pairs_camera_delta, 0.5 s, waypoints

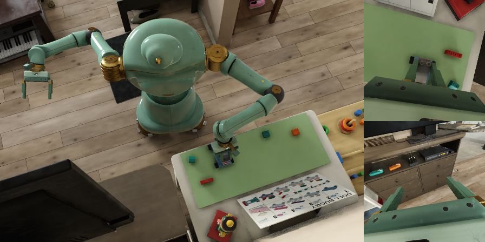R -710 -121 1630, -2 100 1, -100 -2 -9, 110. L 206 174 1561, 14 67 73, -95 30 -10, 31. Base. Camera 1635, -1 -35 -94

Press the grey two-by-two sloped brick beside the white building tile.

R: position x=+0 y=+0 z=+0 | L: position x=-1 y=-3 z=+0 grip=-31 | base forward=+0 left=+0 turn_left=+0.0
